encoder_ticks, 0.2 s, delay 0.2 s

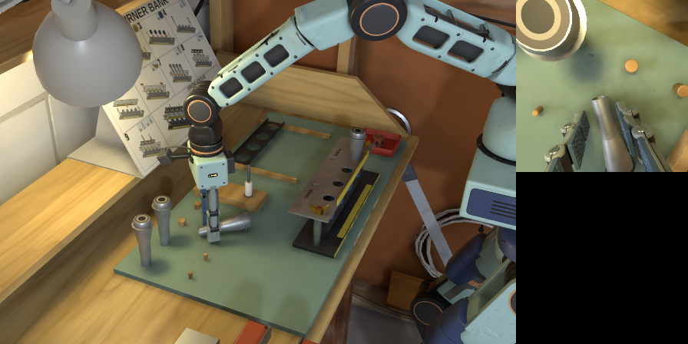R joints -38 60 -20 75 22 50 -27, 568 260 38, -1 -2 -100, 64 -76 0, 38. Torso joints 379. Base. Camera 55 1199 835, 34 -78 -53, -91 -41 2
1618,2727,1822,2900,2297,2620,1736,38,379,0,0,2048

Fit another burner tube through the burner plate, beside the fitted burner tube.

1615,2687,1834,2890,2215,2695,1551,54,378,0,0,2048
